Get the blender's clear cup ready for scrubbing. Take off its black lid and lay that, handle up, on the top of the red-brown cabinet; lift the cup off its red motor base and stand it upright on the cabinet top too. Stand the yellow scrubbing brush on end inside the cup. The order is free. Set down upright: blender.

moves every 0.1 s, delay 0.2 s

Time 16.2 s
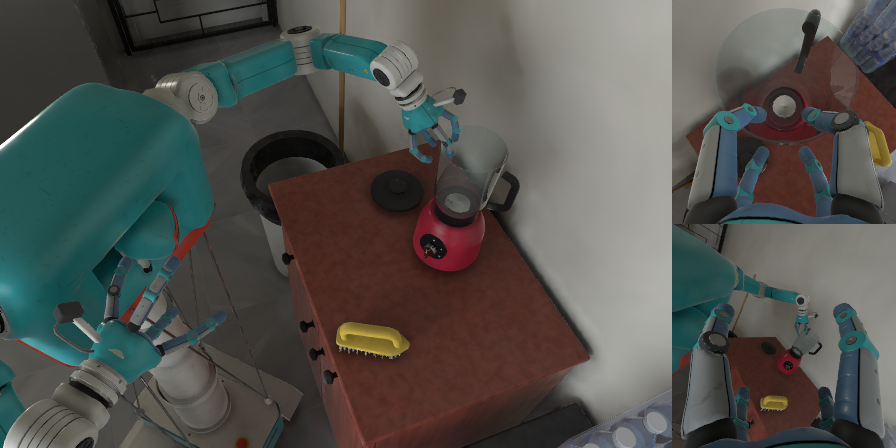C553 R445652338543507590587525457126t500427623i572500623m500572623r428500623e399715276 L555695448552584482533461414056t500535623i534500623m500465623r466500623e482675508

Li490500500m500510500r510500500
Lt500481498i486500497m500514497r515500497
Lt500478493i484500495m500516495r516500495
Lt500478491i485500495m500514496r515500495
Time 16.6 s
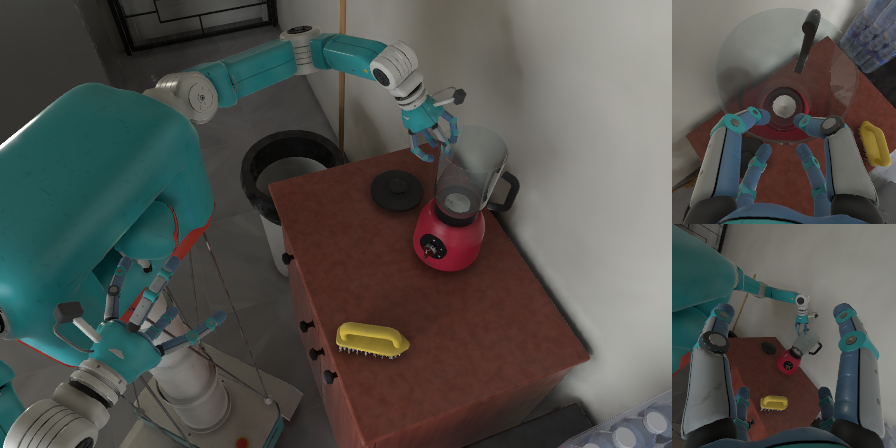C553 R445652338543507590587525457126t500427623i572500623m500572623r428500623e399715276 L555694448552584482533461414031t500519624i525500623m500474623r474500624e482675508

Lt500480492i487500496m500512497r513500496
Lt500482492i488500496m500512496r513500496
Lt500483492i488500495m500513495
Lt500481490i488500495
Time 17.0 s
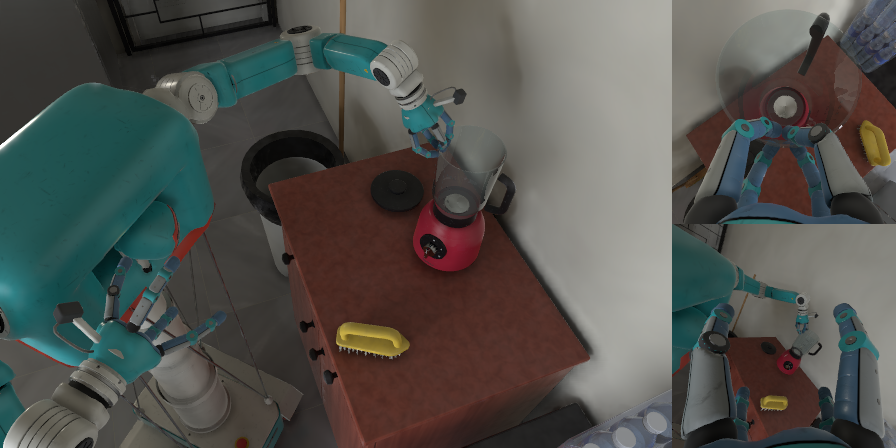C553 R445652338543507590587525457126t500427623i572500623m500572623r428500623e399715276 L555694448552584483534462414007t500505621i510500619m500485621r482500622e482675507

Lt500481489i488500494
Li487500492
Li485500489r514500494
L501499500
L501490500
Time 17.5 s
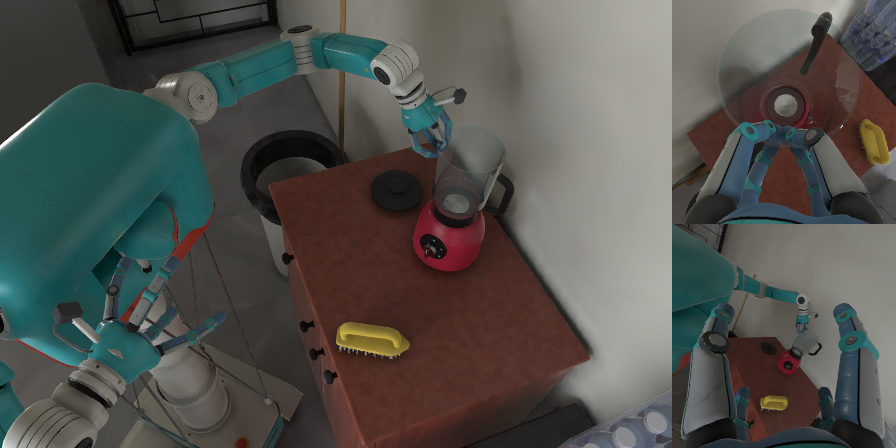C553 R445652338543507590587525457126t500427623i572500623m500572623r428500623e399715276 L555694448551584483534462414006t500504622i508500619m500484622r481500622e482675507

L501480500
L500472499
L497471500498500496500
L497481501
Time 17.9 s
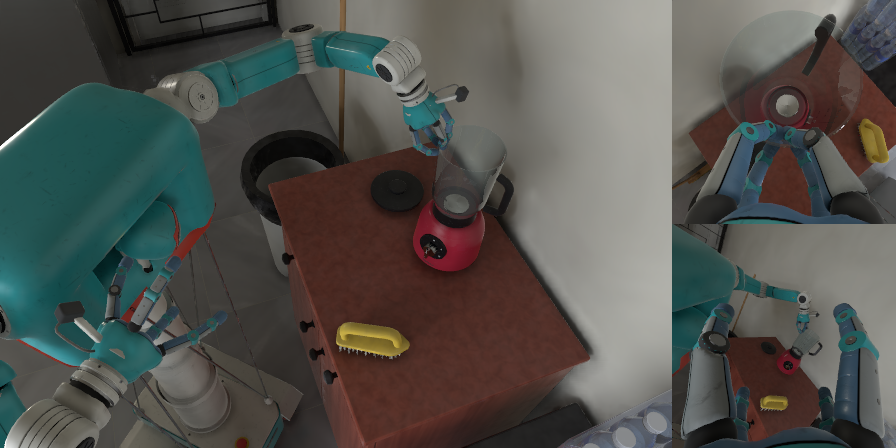C553 R445652338543507590587525457126t500427623i572500623m500572623r428500623e399715276 L555690448550585483534463414004t500503622i507500619m500485622r481500623e484672506

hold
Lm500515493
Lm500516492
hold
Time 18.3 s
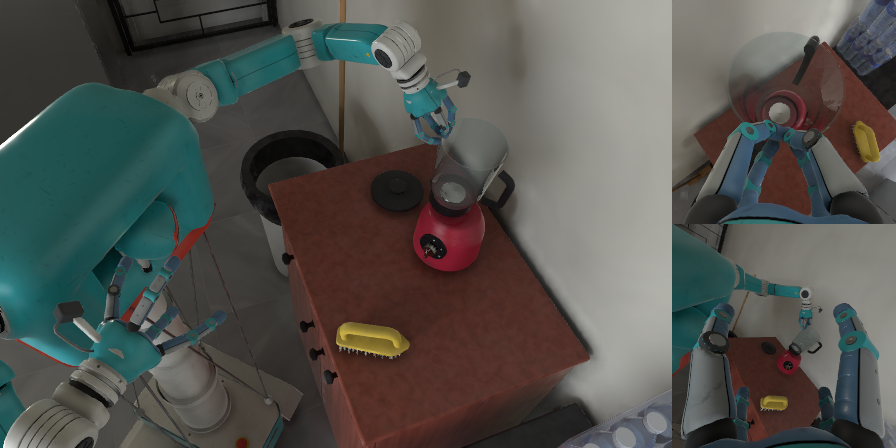C553 R445652338543507590587525457126t500427623i572500623m500572623r428500623e399715276 L555685448552584483534461414006t500503623i508500619m500483622r481500623e484670506

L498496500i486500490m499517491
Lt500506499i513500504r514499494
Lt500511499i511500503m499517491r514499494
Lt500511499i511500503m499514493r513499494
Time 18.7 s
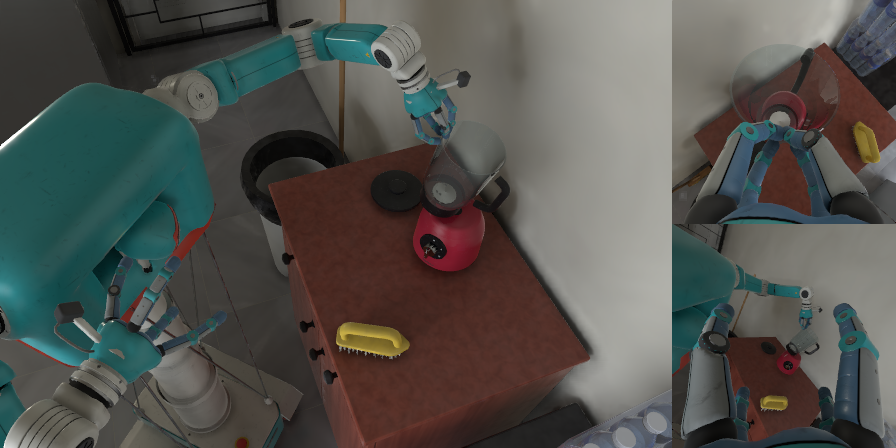C553 R445652338543507590587525457126t500427623i572500623m500572623r428500623e399715276 L555684448552583482533461414006t500503623i508500619m500484622r481500623e484670506

Lt500511498i512500502m500505498r508500497
L500502501501500501500t500514500i512500502
L500502500t500519501i512500501
Lt500517502i512500501r505500497
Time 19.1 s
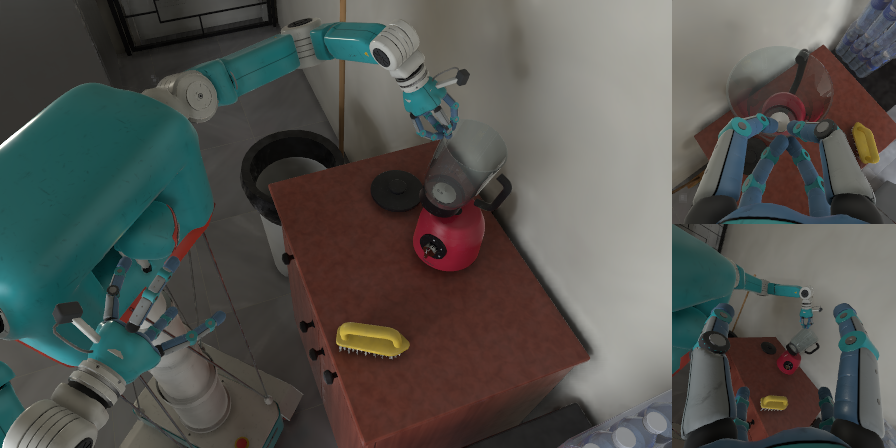C553 R445652338543507590587525457126t500427623i572500623m500572623r428500623e399715276 L555684448553583482533461414006t500517621i521500622m500497616r491500619e484670507

Li510500500
hold
hold
hold
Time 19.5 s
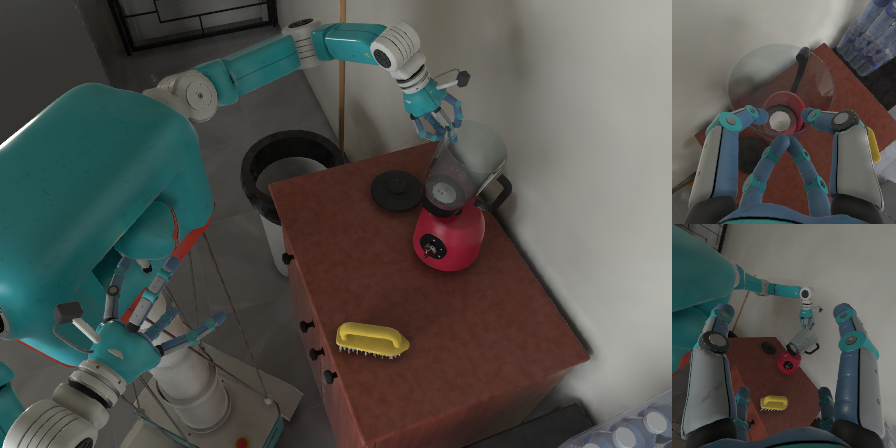C553 R445652338543507590587525457126t500427623i572500623m500572623r428500623e399715276 L555684448552583483533461414023t500535623i534500623m500499615r491500619e484670506

hold
L500500500502500504500
L501502500504500509500
L502504499506500513500
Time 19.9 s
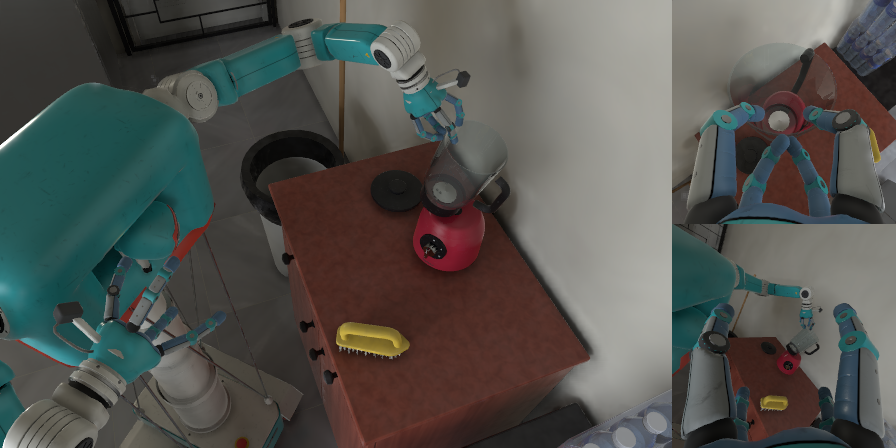C553 R445652338543507590587525457126t500427623i572500623m500572623r428500623e399715276 L555684448552584483534462414024t500536623i536500623m500499615r491500619e485670505

L503506499508500515500
L502508499509500515500
L501510499508500514500e514490482
L501512500507500512500e510488487
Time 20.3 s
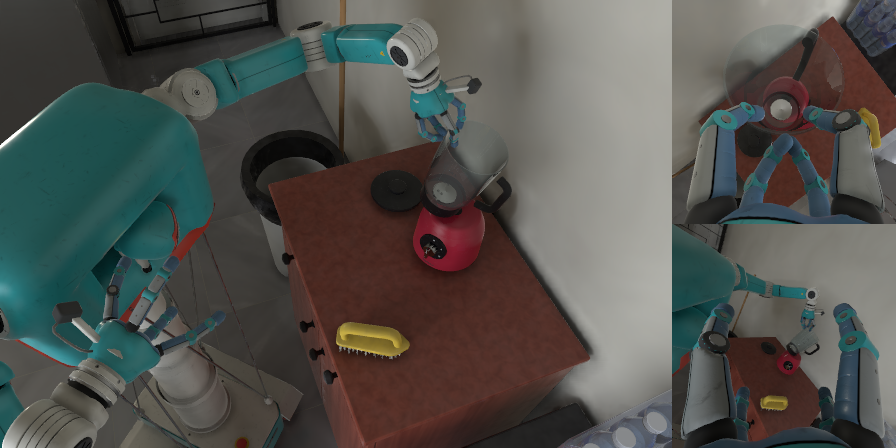C553 R445652338543507590587525457126t500427623i572500623m500572623r428500623e399715276 L555686448534594492540478411018t500536623i537500623m500505609r492500618e492667497

L502515501506500510500e507492490
L502516501504500508500e504496494
L502517501502500505500e502498498
L502516501e500502500
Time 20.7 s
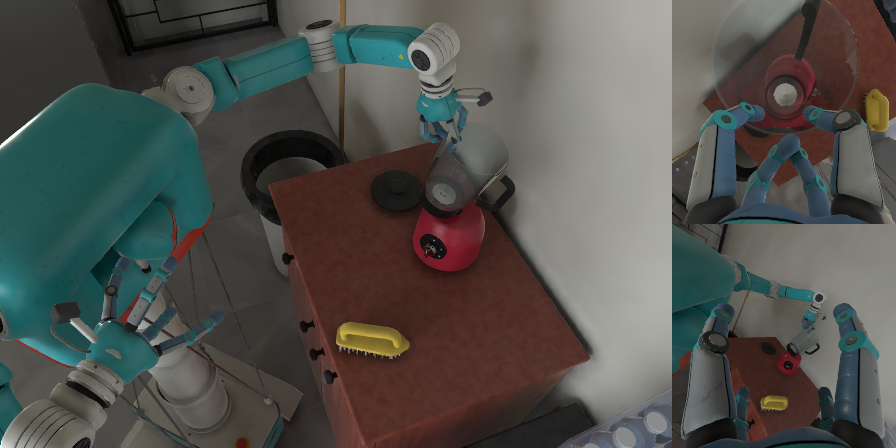C553 R444652338543507590587525457126t500427623i572500623m500572623r428500623e399715276 L554688448520598501542493410011t500536623i537500623m500512599r495500617e495662493

L502515502e501501501
L503515502t500498499e500501500
Lt500497499i499500501
L503514500502500503500t500495498
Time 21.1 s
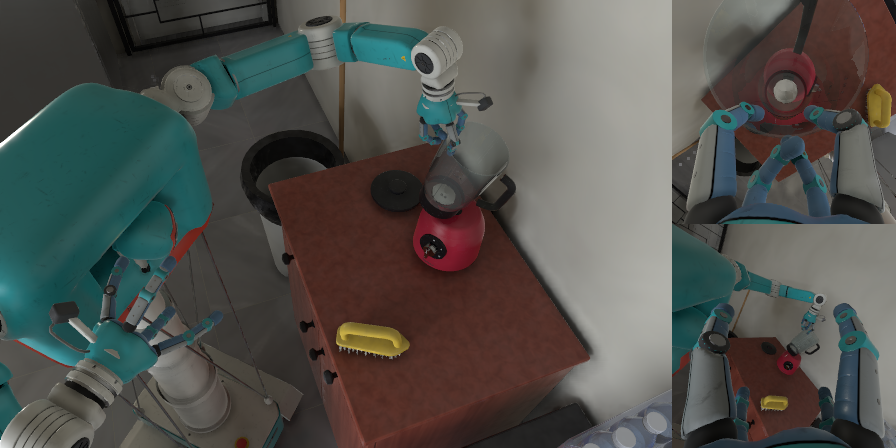C553 R444652338543507590587525457126t500427623i572500623m500572623r428500623e399715276 L554689448518598501542493409009t500537623i537500623m500514595r495500616e494661494

Lt500495498i498500501
Lt500495499
L503512501501500502500
L501505501500500499500
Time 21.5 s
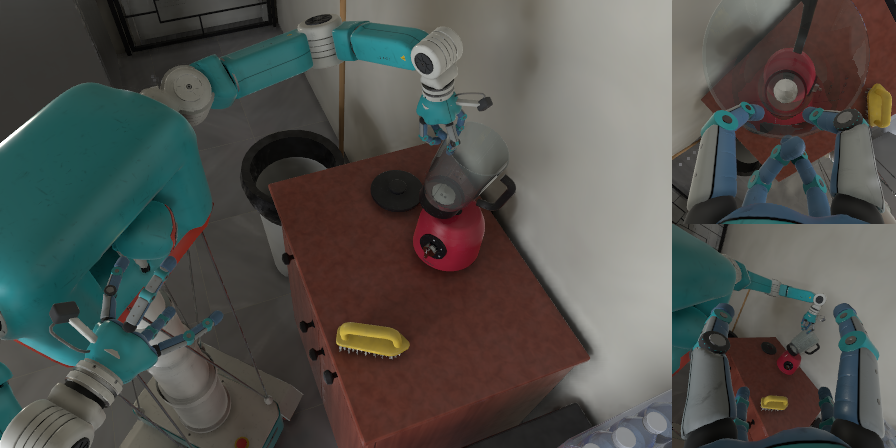C553 R444652338543507590587525457126t500427623i572500623m500572623r428500623e399715276 L554689448518598501542493409007t500535622i537500624m500514595r495500616e495661494

L499499501499500495500
L499499501498500492500
L499501501497500492500t500507502i501500499
L499504502497500492500t500510503
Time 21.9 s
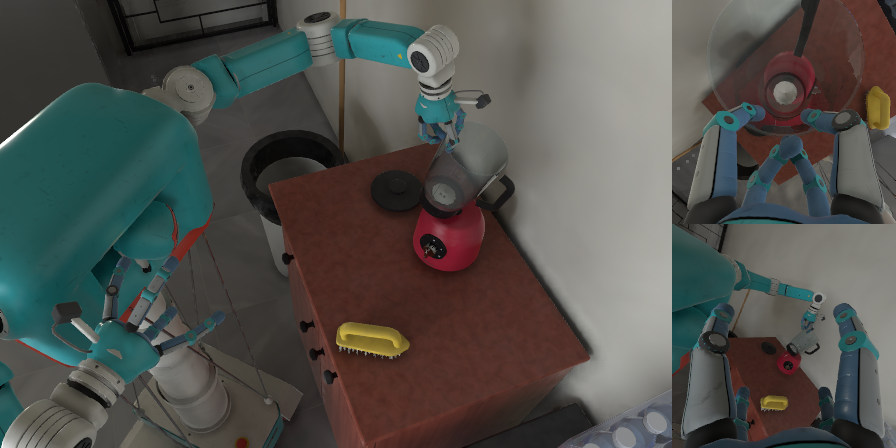C553 R445652338543507590587525457126t500427623i572500623m500572623r428500623e399715276 L554688448524597499541489409007t500532622i536500624m500511602r496500616e492660498

L501504501497500493500t500506501
Lt500500499
L502504500500500499500t500497499
hold
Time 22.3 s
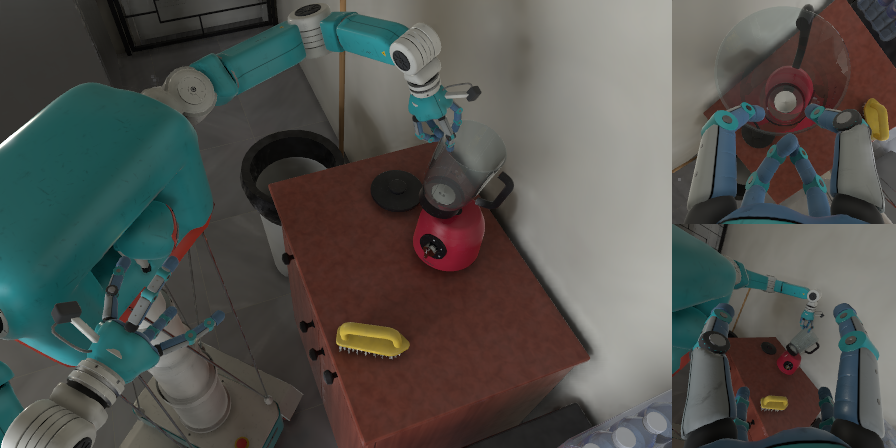C553 R444652338543507590587525457126t500427623i572500623m500572623r428500623e399715276 L553687448535593494539480410017t500539624i536500623m500508605r495500617e488659502

hold
L500504501499500497500
L500504501498501493500
L500504501497501490500r501500499
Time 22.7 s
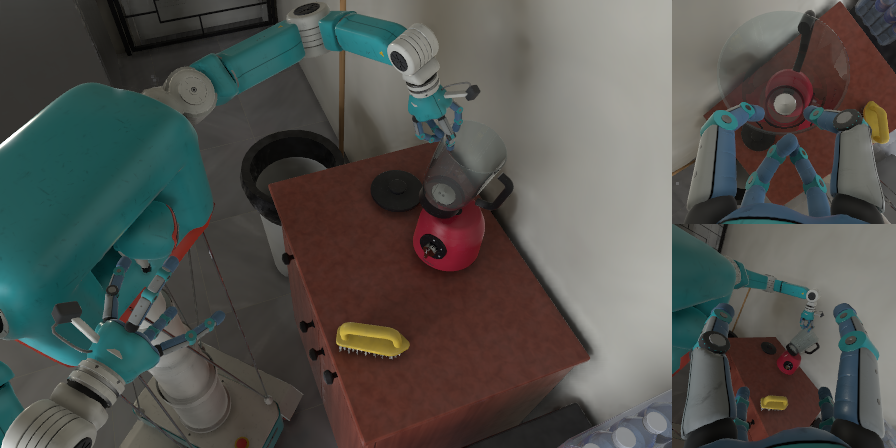C553 R444652338543507590587525457126t500427623i572500623m500572623r428500623e399715276 L553687448537593494539479410015t500537623i537500623m500508605r495500617e487659503

L500500501496500489500
L499499500497500490500t500499500i499500500
L499498500498501491500t500498500
L499498500498501495500
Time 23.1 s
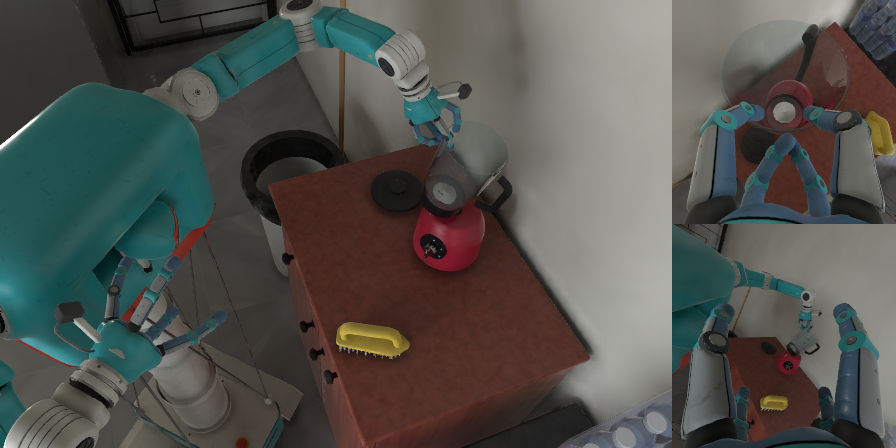C553 R445652338543507590587525457126t500427623i572500623m500572623r428500623e399715276 L554689449550586490534469411018t500537623i537500623m500505610r493500618e481658509

Lt500498500
Lt500499499
Lt500500499r505500497
Li494500500m500498505r493500505
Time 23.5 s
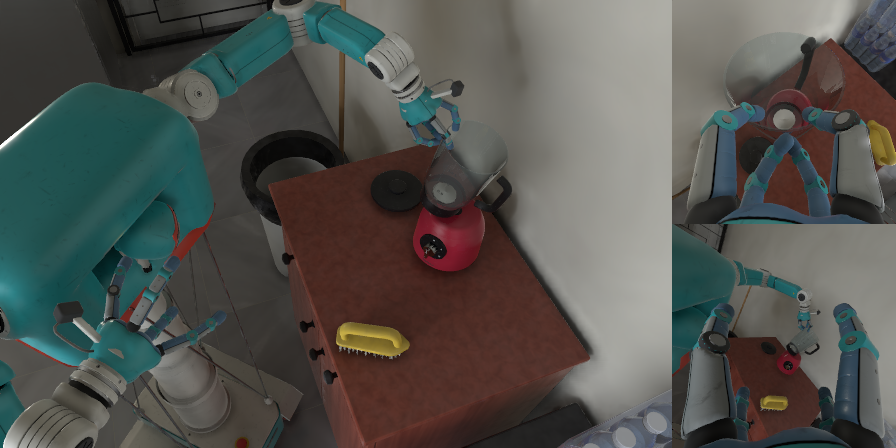C553 R445652338543507590587525457126t500427623i572500623m500572623r428500623e399715276 L554688448555583487531465412018t500534622i536500623m500503611r491500619e480657510

Lt500492500m500485509r486500504
Lt500490500m500484509
Li492500499m500484509
Lt500495500i491500499m500483508r495500501
Li490500498m500483506
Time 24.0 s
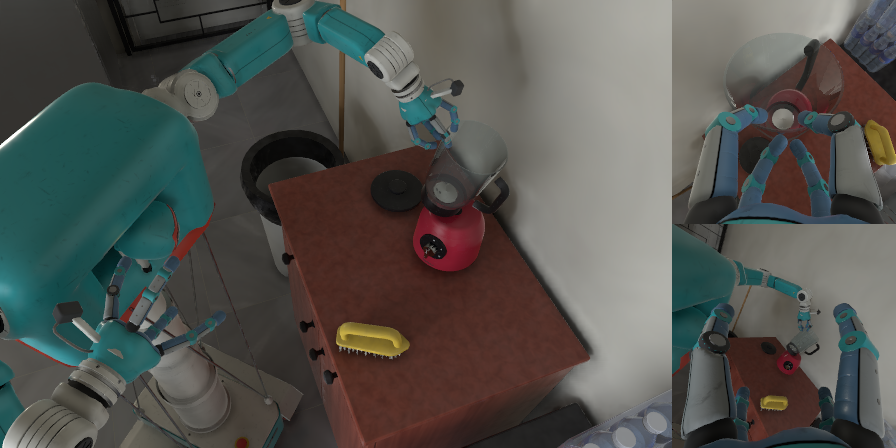C553 R445652338543507590587525457126t500427623i572500623m500572623r428500623e399715276 L554688448555583487531465412022t500526622i531500623m500490620r479500623e480657510

Li499500499m500486503
Li504500500m500489500
Li506500501m500492498
Lm500494498
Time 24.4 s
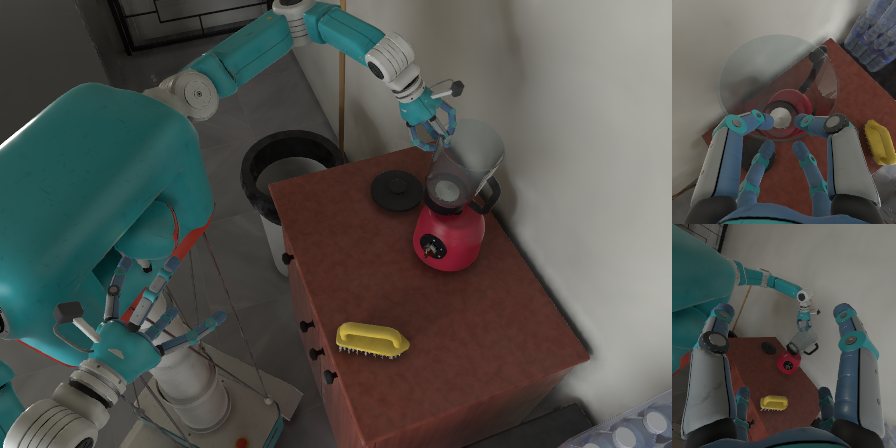C553 R445652338543507590587525457126t500427623i572500623m500572623r428500623e399715276 L554688448555583487532466412038t500524623i526500622m500473625r477500623e480657510

Lm500501497
Lm500507497
Lm500506497
hold
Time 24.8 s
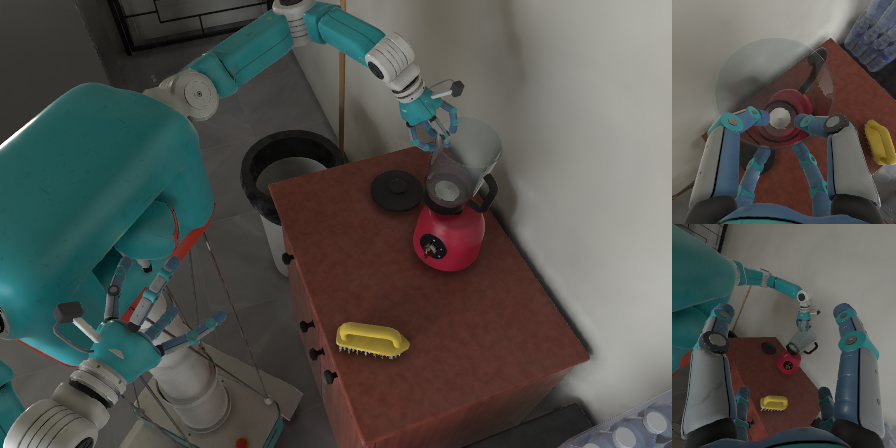C553 R445652338543507590587525457126t500427623i572500623m500572623r428500623e399715276 L554688448555583487532466412041t500524623i529500623m500470622r477500623e480657510

hold
L500500500502499503500
L501501500503498507500
L502502499503498511500m500502500
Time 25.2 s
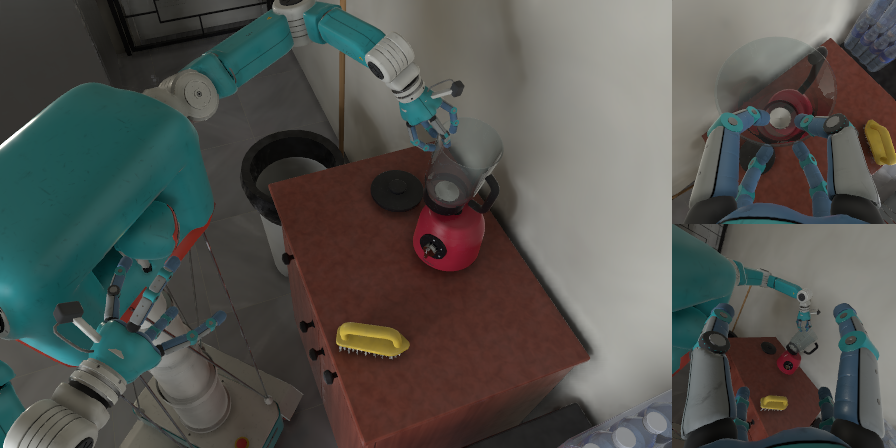C553 R445652338543507590587525457126t500427623i572500623m500572623r428500623e399715276 L554688449553584489533467411038t500524623i529500623m500473621r477500623e481658510

L503504500504498512500
L502506500504498512500
L501507500504498512500
L501507500503498510500
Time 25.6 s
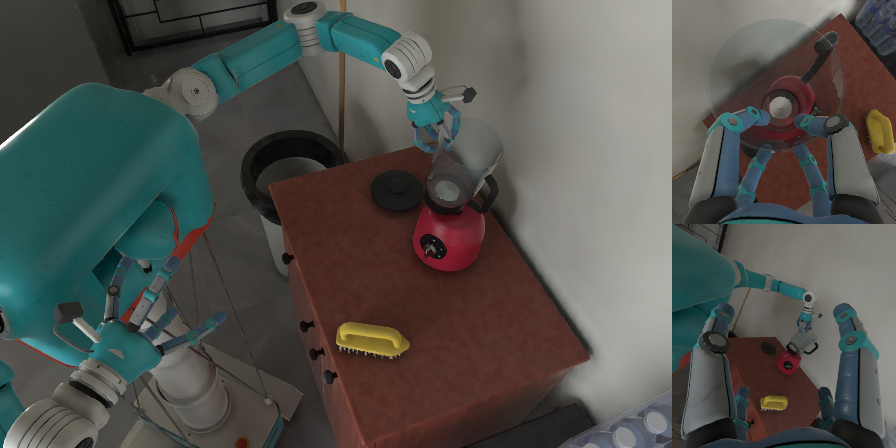C553 R445652338543507590587525457126t500427623i572500623m500572623r428500623e399715276 L555691448538592495540479411037t500524623i529500623m500474621r477500623e487661503

L501507500503499508500
L500506501502499505500
L500504501501500503500
L500502501500500501500
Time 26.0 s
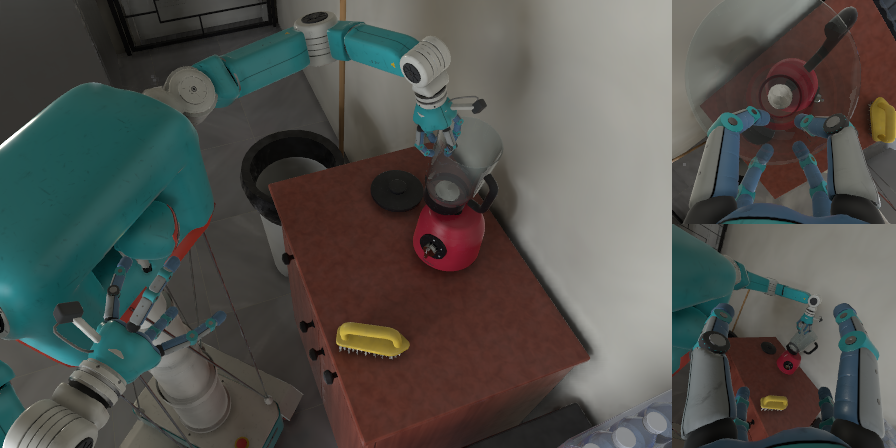C553 R445652338543507590587525457126t500427623i572500623m500572623r428500623e399715276 L555694449526597500544488411037t500524623i529500623m500474621r477500623e491662498

hold
hold
hold
Lt500490503i492500502m500501502r508500501
Lt500482497i487500497
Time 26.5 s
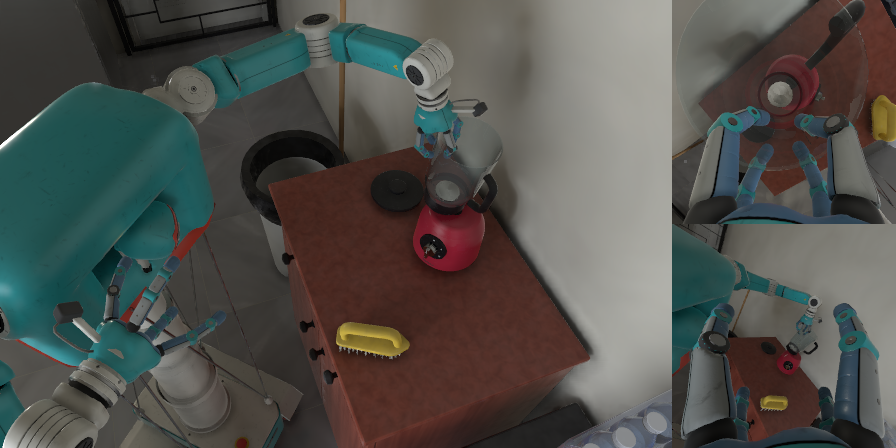C553 R445652338543507590587525457126t500427623i572500623m500572623r428500623e399715276 L555695449525597500545488411037t500524623i529500623m500474621r477500623e492663498

Lt500480495i486500497m500508502r508500501
Lt500477489i485500494r508500500
Lt500479487i487500495m500508501r509500499
L500499500t500481488i488500495m500508501r510500498
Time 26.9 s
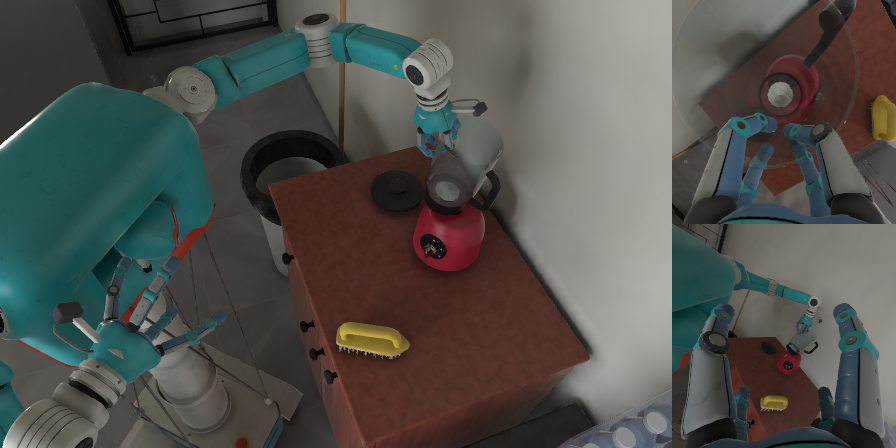C553 R445652338543507590587525457126t500427623i572500623m500572623r428500623e399715276 L555695449525597500545488411018t500506620i517500621m500475623r482500625e492663498

Lt500482489i488500496m500508501
Lt500482489i488500495m500508501
Lt500481485i488500494m500510499
Lt500479481i487500493m500512498
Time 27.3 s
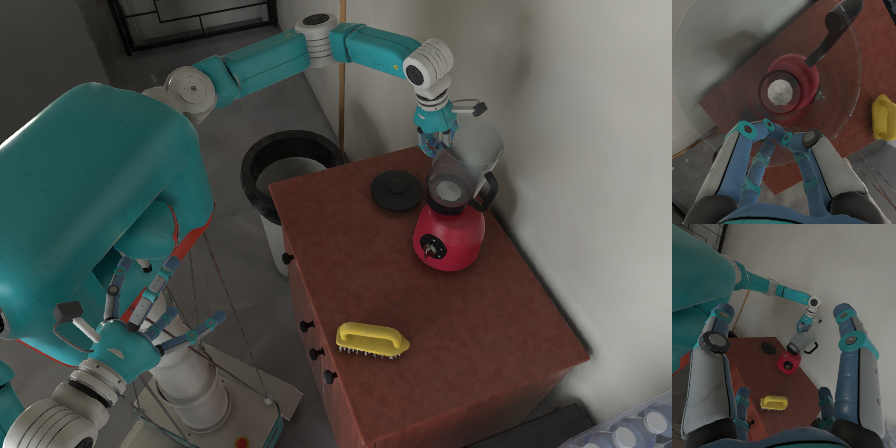C553 R445652338543507590587525457126t500427623i572500623m500572623r428500623e399715276 L555695449524597500545489411008t500497619i509500620m500475627r483500627e492663498

hold
hold
hold
hold
L498496500
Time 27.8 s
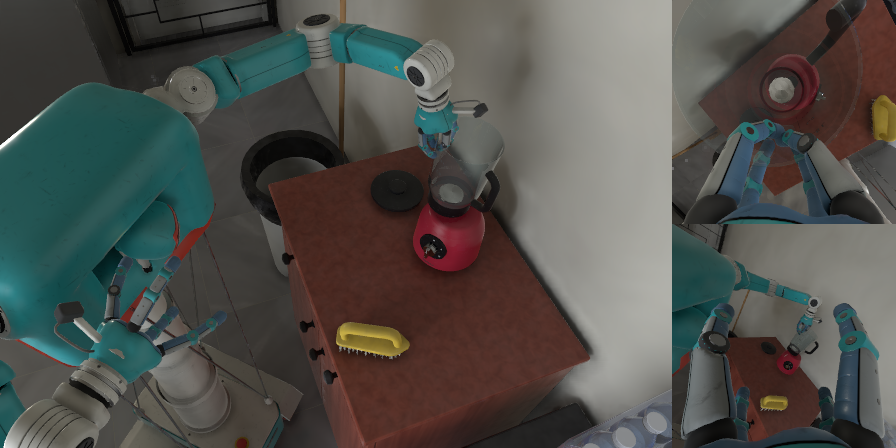C553 R445652338543507590587525457126t500427623i572500623m500572623r428500623e399715276 L555695449525597500545489411007t500496619i509500620m500475629r483500627e492663498

L498495500
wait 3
L499488500
L498480500
L498477500
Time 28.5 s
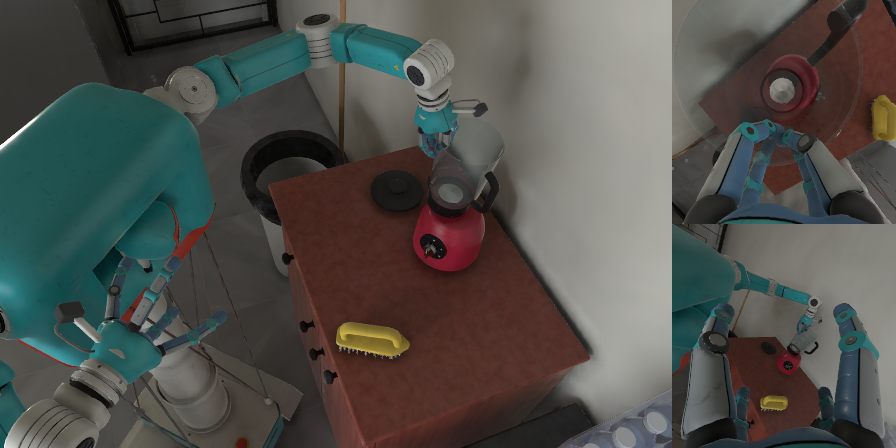C553 R445652338543507590587525457126t500427623i572500623m500572623r428500623e399715276 L555695449525597500545489411007t500496619i509500620m500476629r483500627e492662497

L498479500i485500491m500511497r513500495
L498483500m500510497r514500495
Lm500511497
hold
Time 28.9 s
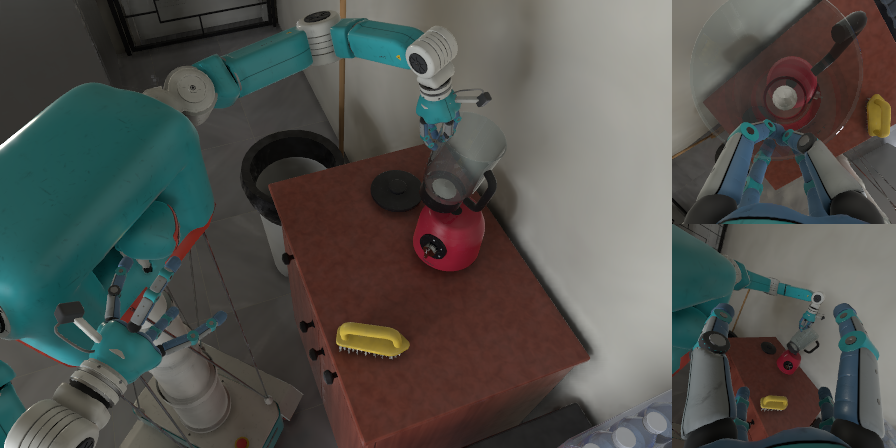C553 R445652338543507590587525457126t500427623i572500623m500572623r428500623e399715276 L555687449524597500545489411007t500496620i509500620m500476629r481500628e493659496

L499496500500500498500
Lm499511497
L497495499
L491491494
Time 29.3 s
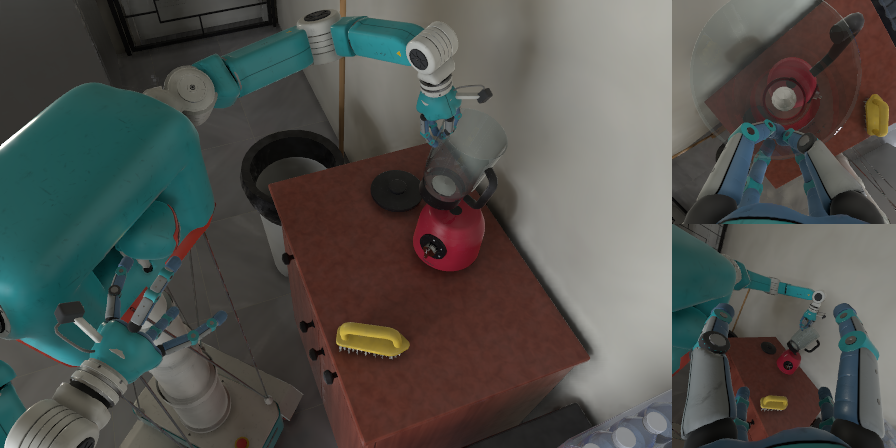C553 R445652338543507590587525457126t500427623i572500623m500572623r428500623e399715276 L555687449525597501545489411008t500497620i509500621m500476629r481500628e493659496

L484486486499499498500
L477483475e502489496
L471483467499499499500e504483492
L469488462e507485487
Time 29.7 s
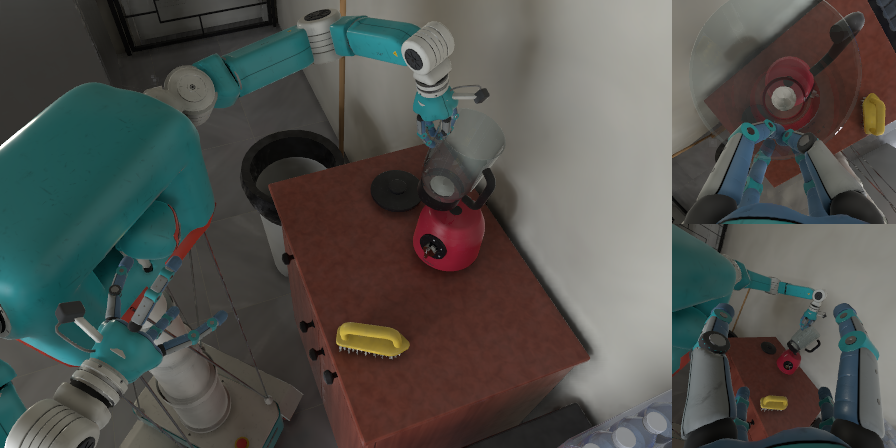C553 R445652338543507590587525457126t500427623i572500623m500572623r428500623e399715276 L551684444525597500545488412007t500497620i509500621m500476629r481500628e493657495

L470496459500498499500e509489484
L472505458e511497481
L475511458499498499500e513502476
L479519459499498499500e512501476
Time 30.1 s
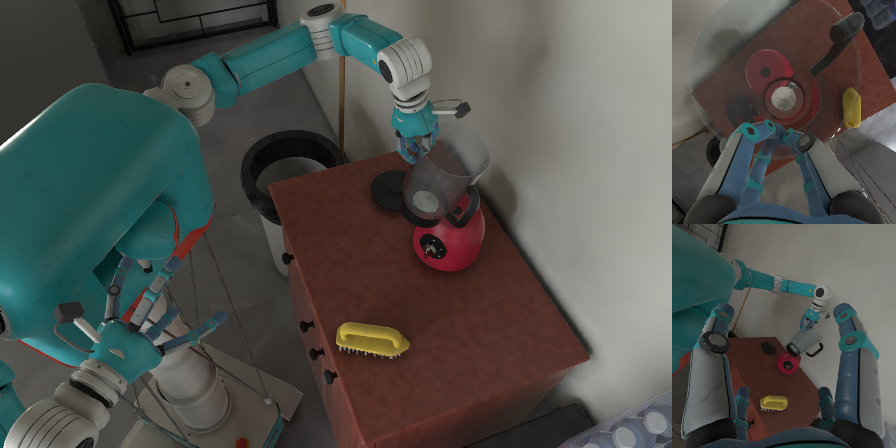C553 R445652338543507590587525457126t500427623i572500623m500572623r428500623e399715276 L538682427525597501547489413008t500497620i509500621m500476629r481500628e497653488

L483524461499497499500e512505474
L487530465499496499500e512515472
L491535470499495499500e510520474
L497540476500493499500e507521477
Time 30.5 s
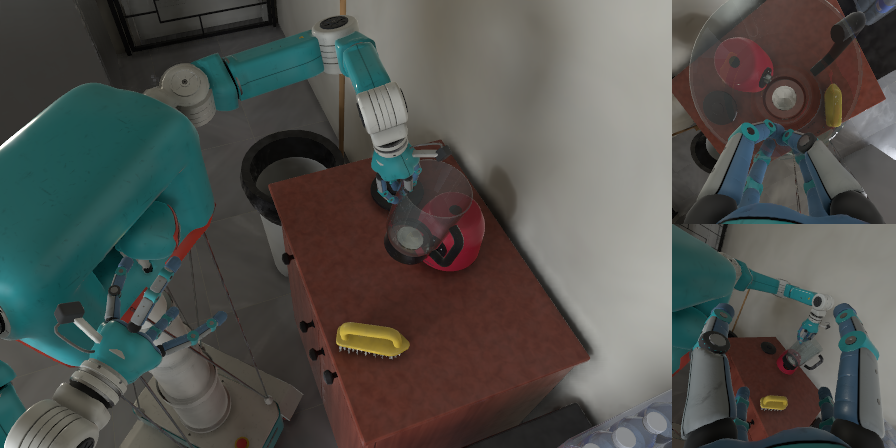C553 R445652338543507590587525457126t500427623i572500623m500572623r428500623e399715276 L530693409525597502551489415007t500497620i509500621m500476629r481500628e503657476

L501542482500492499500e505522481
L502542491499489500500e502524488
L503538497499488499500e500522493
L501528500500492499500e499517497
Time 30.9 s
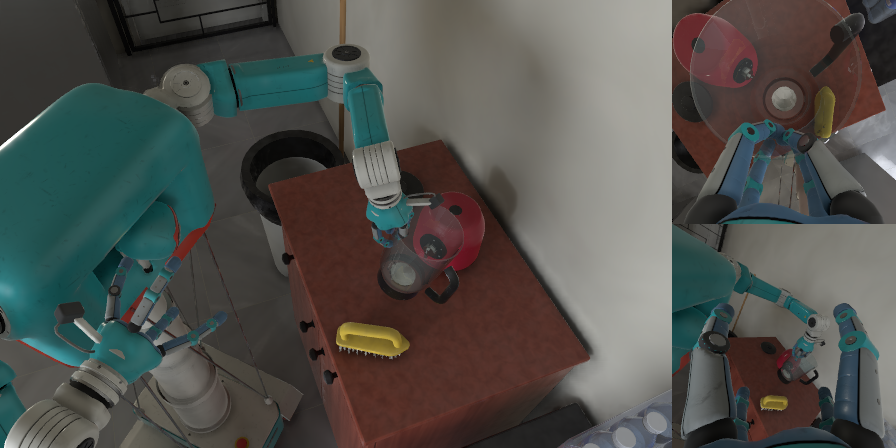C553 R445652338543507590587525457126t500427623i572500623m500572623r428500623e400715276 L530712399524597505560489421007t500497620i509500621m500476629r481500628e505667468

L499517501500496499500e499510499
L498506501e500502499
L499499500
hold
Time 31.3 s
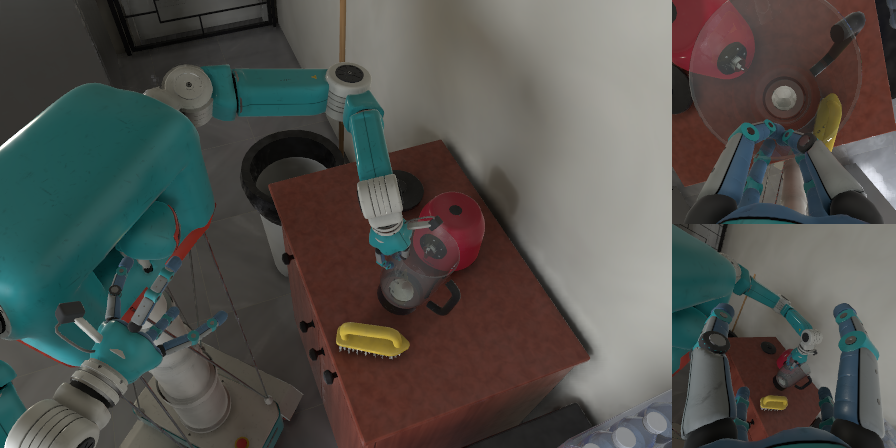C553 R445652338543507590587525457126t500427623i572500623m500572623r428500623e399715276 L530725399522597508569490428007t500497620i509500621m500476629r481500628e505672466

hold
hold
hold
L498496501
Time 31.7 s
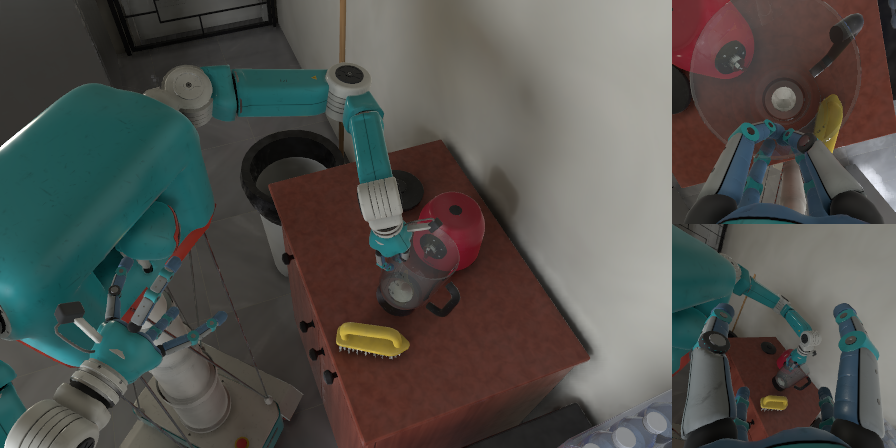C553 R445652338543507590587525457126t500427623i572500623m500572623r428500623e400715276 L531725399523597507569489428007t500497620i509500621m500476629r481500628e505672466

L498497501
hold
hold
hold
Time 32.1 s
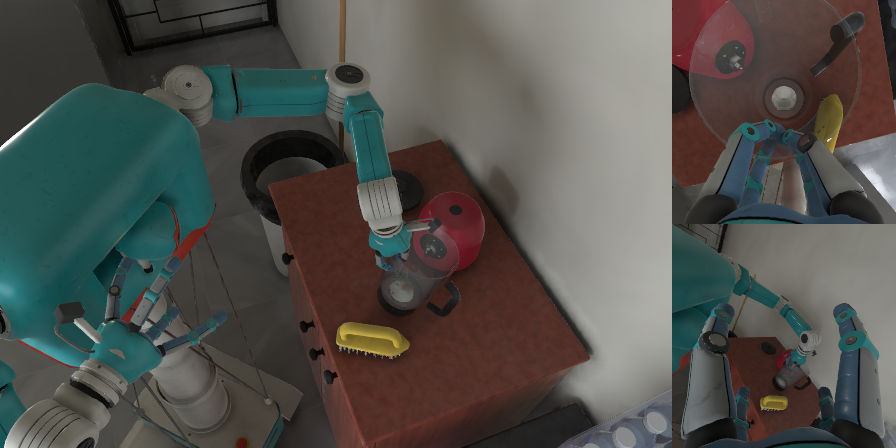C553 R445652338543507590587525457126t500427623i572500623m500572623r428500623e400715276 L531726399523597507569489428007t500497620i509500621m500476629r481500628e505672467

L498499500
L498502500
L498504501
L496505501500500498500
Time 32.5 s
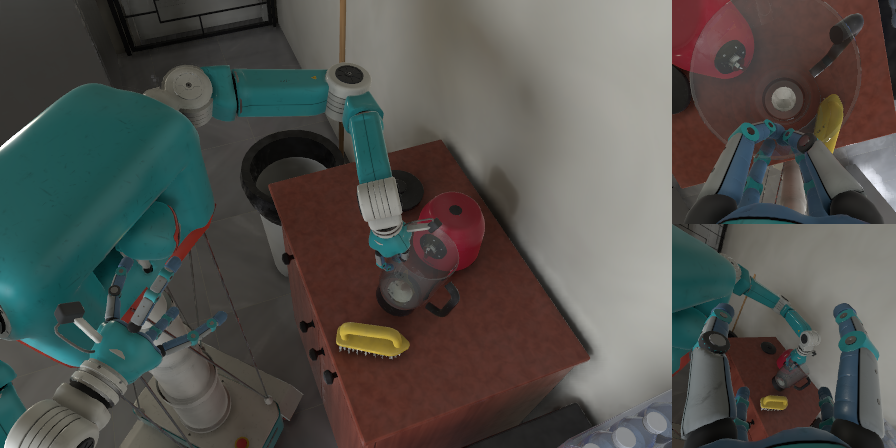C553 R445652338543507590587525457126t500427623i572500623m500572623r428500623e400715276 L531726399523597507569489428007t500497620i509500621m500476629r481500628e505673467

L492505501500500497500
L488504501499500495500
L486504502499500494500
L485505503499500494500
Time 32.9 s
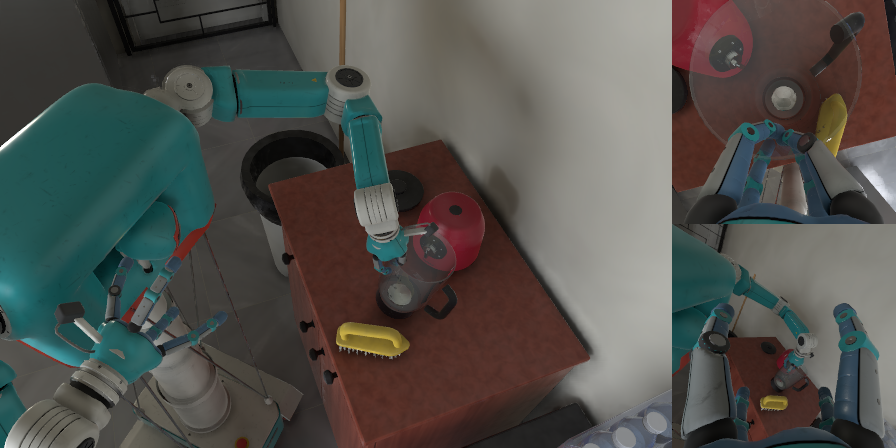C553 R445652338543507590587525457126t500427623i572500623m500572623r428500623e400715276 L529730400525597507569488428007t500497620i509500621m500476629r481500628e504675468

L486505503499500494500
L488505503499500495500
L492503502
L495502501500499498500
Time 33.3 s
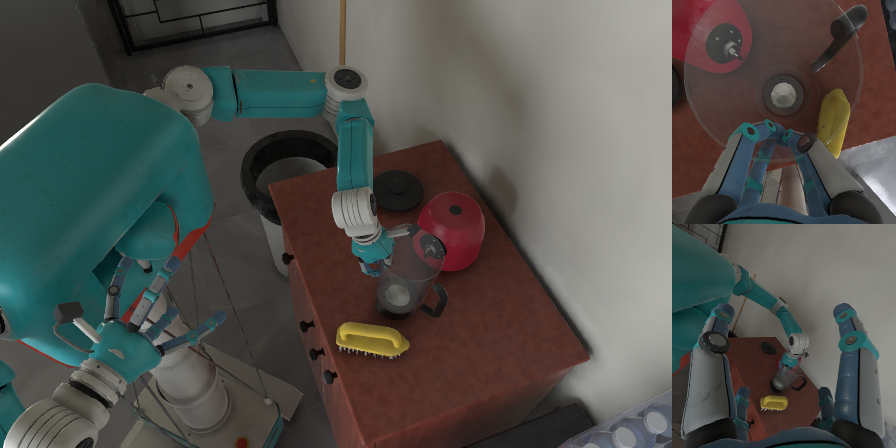C553 R445652338543507590587525457126t500427623i572500623m500572623r428500623e400715276 L523733400532595505567481428007t500496620i509500621m500476629r481500627e503677470

L497500501
L499499502500500499500
L499499502
L499499501
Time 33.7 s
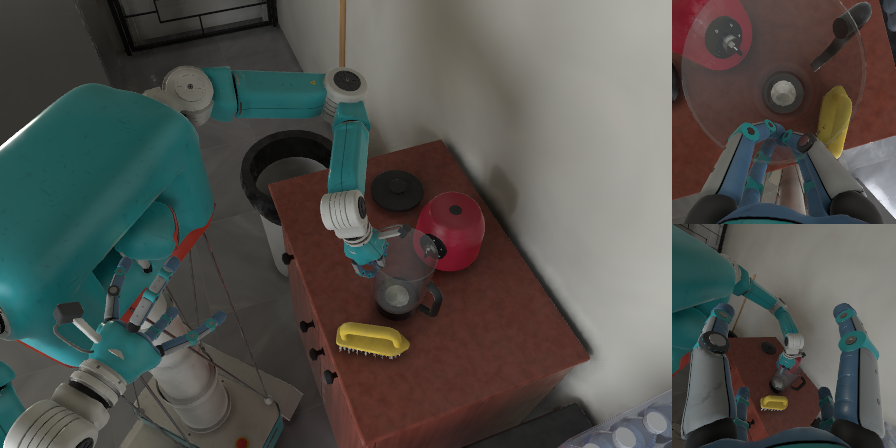C553 R445652338543507590587525457126t500427623i572500623m500572623r428500623e400715276 L521734401534594505567480429006t500496620i509500621m500476629r482500627e503678470

Lt500496497i503500501m500491500r494500500
Lt500527512i509500501m500487501r489500501
Lt500520507m500487500r490500500
Lt500514504i509500501m500490499r492500499
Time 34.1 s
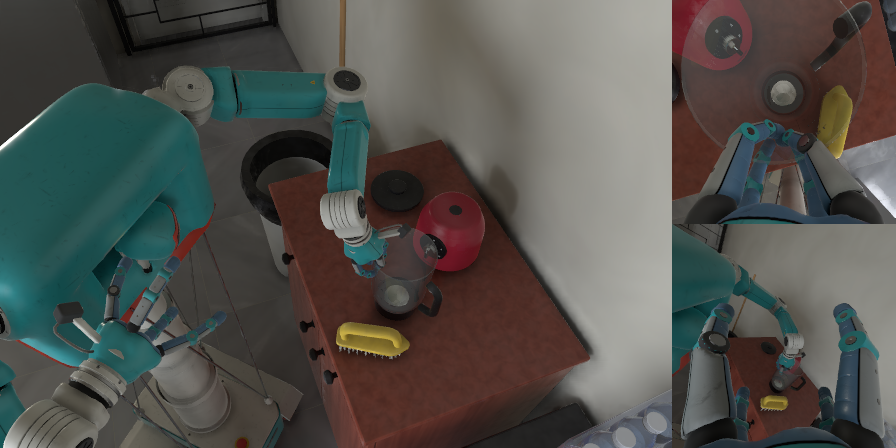C553 R445652338543507590587525457126t500427623i572500623m500572623r428500623e400715276 L521734401534594505567480429009t500497620i510500621m500474628r479500627e503678470

L499500500500500501500t500515501i511500501m500492498r492500498
Lt500515501i512500501m500492497r492500498
Lt500515500i512500501r492500498
Lt500515499i513500501m500497498r492500498
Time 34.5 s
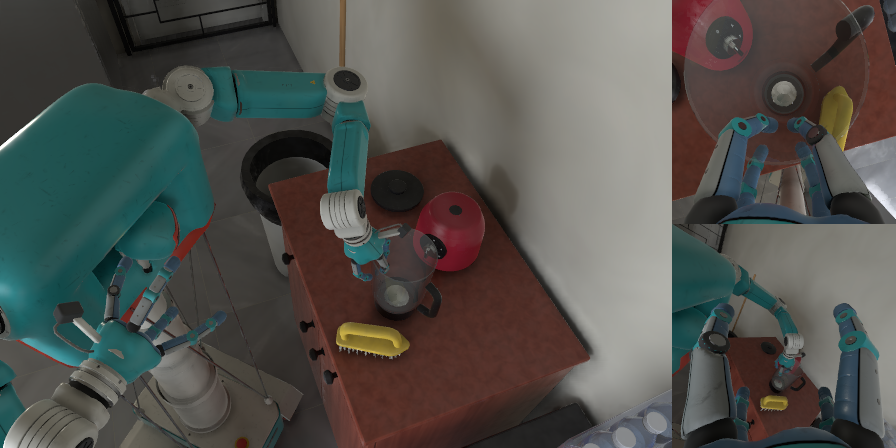C553 R445652338543507590587525457126t500427623i572500623m500572623r428500623e400715276 L521734401534594505567480429045t500520628i522500622m500461628r469500626e503678470

Lt500514497m500501498r495500498
Lt500506496m500503498
Lt500500496
Lm500501499
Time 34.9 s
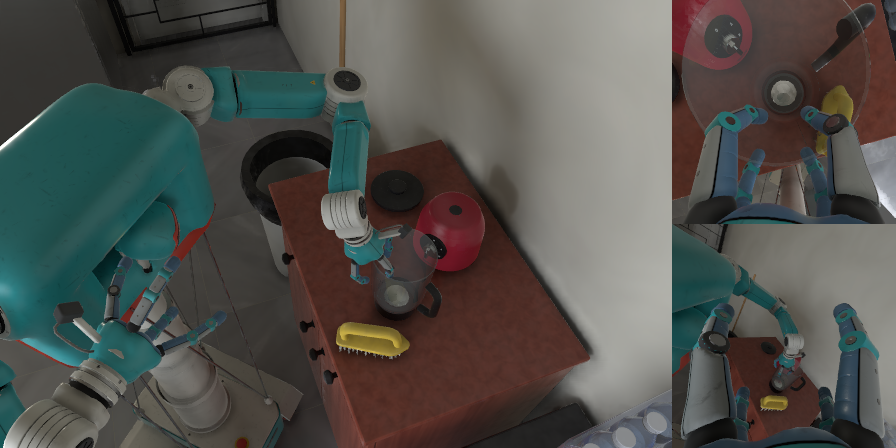C553 R445652338543507590587525457126t500427623i572500623m500572623r428500623e400715276 L521734401534594505567480429066t500538626i534500623m500459625r462500624e503678470

Lm500500499
hold
hold
L500499501
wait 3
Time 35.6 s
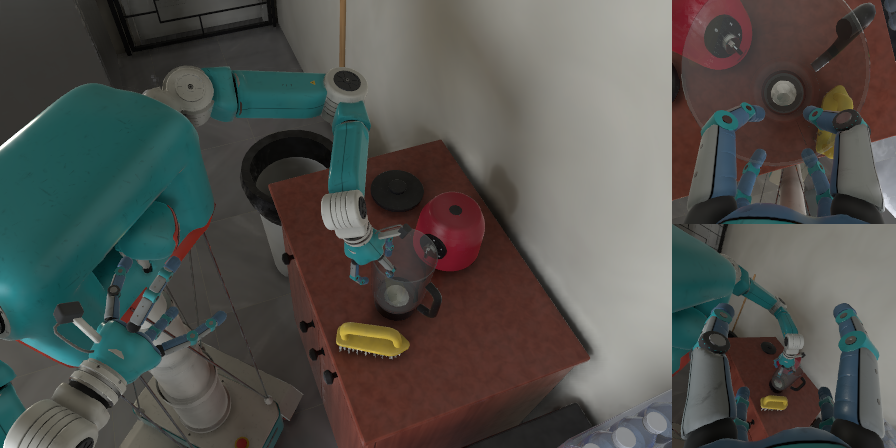C553 R445652338543507590587525457126t500427623i572500623m500572623r428500623e400715276 L521734401534594505567480429063t500536623i536500623m500460623r461500624e503678470

L499489500t500509500i510500500m500494500r494500500
L499477500t500518500i518500500m500486500r485500500
L499467500m500486500
L498464499500500499500
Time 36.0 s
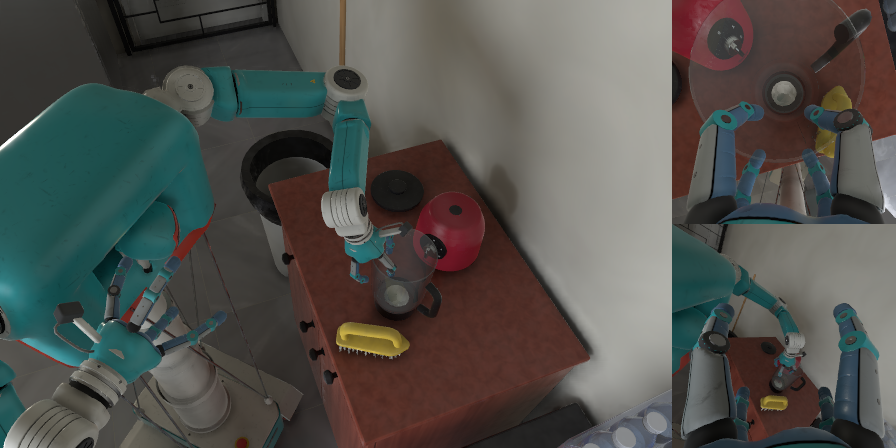C553 R445652338543507590587525457126t500427623i572500623m500572623r428500623e400715276 L521730401534594505567480429075t500544623i543500624m500455623r456500624e504676470

L491470493499501495500
L482481484499502490500
L472493474499503486500
L466504468498503485500e506499458
